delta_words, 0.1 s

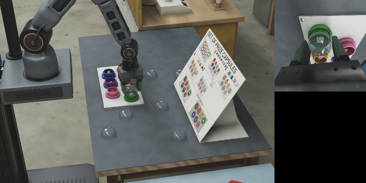R -49 1036 1614, 0 100 0, -95 0 -32, 54. Base. Camera 1084, -1 55 84, 100 2 0

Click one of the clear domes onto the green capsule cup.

R down 3 close 2 B500500500
